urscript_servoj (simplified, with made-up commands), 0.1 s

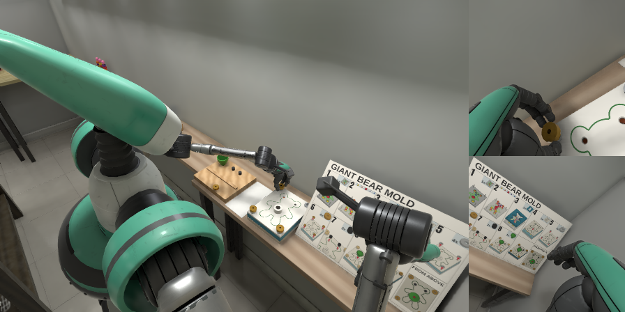R joints 2 66 46 128 78 -106 20, 338 -400 369, 0 0 -100, 100 0 0, 96, tips 15 -12 123, 21 106 124, 4 106 125, -13 107 122, -28 104 102. L joints 55 27 -66 91 23 -80 70, 556 79 69, 0 -1 -100, -98 -21 0, 27, tips 16 -26 124, 24 -68 125, 6 -68 125, -10 -41 59, -22 -40 54. Torso joints 347. Base. Camera -12 -479 810, 42 68 -60, 83 -55 -3
right: servoj([0.0358, 1.1496, 0.8032, 2.2315, 1.3692, -1.8582, 0.3483])
right: rq_move(0)
right: set_thumb([0.015, -0.012, 0.123])
right: set_index([0.021, 0.106, 0.124])
right: set_middle([0.004, 0.106, 0.125])
right: set_ring([-0.013, 0.107, 0.122])
right: set_little([-0.028, 0.104, 0.102])
left: servoj([0.9600, 0.4690, -1.1589, 1.5819, 0.4054, -1.3998, 1.2165])
left: rq_move(184)
left: set_thumb([0.016, -0.026, 0.124])
left: set_index([0.024, -0.068, 0.125])
left: set_middle([0.006, -0.068, 0.125])
left: set_ring([-0.010, -0.041, 0.059])
left: set_little([-0.022, -0.040, 0.054])
set_torso([0.347])
set_base([0.000, 0.000, 0.0000])

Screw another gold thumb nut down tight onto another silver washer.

right: servoj([0.0350, 1.1481, 0.8036, 2.2321, 1.3685, -1.8582, 0.3478])
left: servoj([0.9630, 0.2733, -1.1222, 1.4037, 0.2704, -1.7127, 1.5892])
left: rq_move(200)
left: set_thumb([0.015, -0.029, 0.124])
left: set_index([0.024, -0.064, 0.125])
left: set_middle([0.006, -0.064, 0.125])
left: set_ring([-0.010, -0.040, 0.066])
left: set_little([-0.021, -0.039, 0.060])
set_base([0.000, 0.000, -0.0001])
